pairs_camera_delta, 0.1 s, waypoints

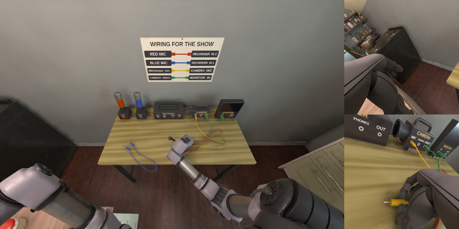R 81 216 853, -11 58 81, 65 -58 50, 0, tips 16 35 107, 22 55 109, 5 43 70, -11 40 62, -27 38 56. L -448 254 401, -3 59 81, 92 34 -21, 96, tips 15 12 123, 26 -105 124, 5 -106 125, -16 -106 122, -40 -102 103. Base. Head -46 49. Camera 780, 0 -66 -75

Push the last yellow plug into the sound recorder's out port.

R: position x=+1 y=-29 z=-26 rotation rx=-2.0 ry=+1.0 rz=+5.3 thumb thumb_x=+1 thumb_y=+6 thumb_z=-1 index index_x=-1 index_y=-6 index_z=-2 middle middle_x=+0 middle_y=+0 middle_z=-5 ring ring_x=+0 ring_y=+1 ring_z=-5 little little_x=+0 little_y=+0 little_z=-3 | L: position x=+0 y=+0 z=+0 | base forward=+0 left=+0 turn_left=+0.0 | head pan=+0.3 tilt=+0.0
